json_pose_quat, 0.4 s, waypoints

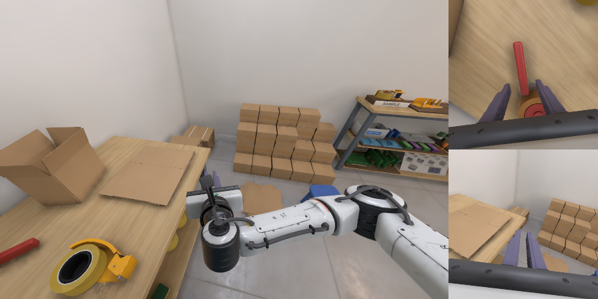R 487 73 206, 90 21 -39, 23 -97 0, 14. L 250 722 67, -2 3 -100, -74 -68 0, 60. Base. Camera 156 6 589, 78 5 -63, 7 -100 0
{"right": {"position": [0.487, 0.073, 0.206], "rotation": [0.063, -0.827, -0.096, -0.550], "gripper": 0.014}, "left": {"position": [0.250, 0.722, 0.067], "rotation": [0.008, -0.915, 0.402, 0.014], "gripper": 0.060}, "base": [0.000, 0.000, 0.000]}

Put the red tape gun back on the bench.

{"right": {"position": [0.486, 0.073, 0.206]}, "left": {"position": [0.249, 0.722, 0.069], "rotation": [0.001, -0.916, 0.402, 0.000]}}
